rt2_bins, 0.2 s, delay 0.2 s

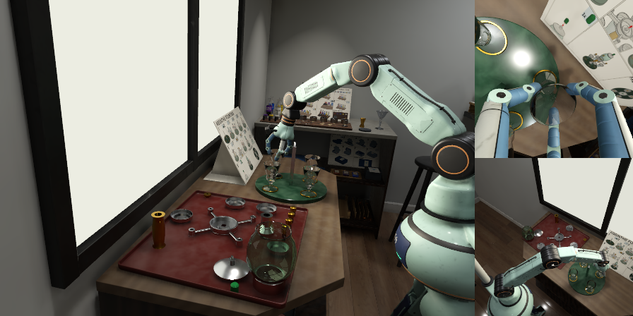R 561 -387 120, 24 -6 -97, 24 -96 12, 47, tips 0 -32 146, 26 15 146, -29 16 146. Base. Camera 352 1049 562, 25 -92 -31, -96 -27 4

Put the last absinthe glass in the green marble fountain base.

0 128 128 125 128 128 128 197 128 128 128 128 128 128 128 128 128 128 128 128
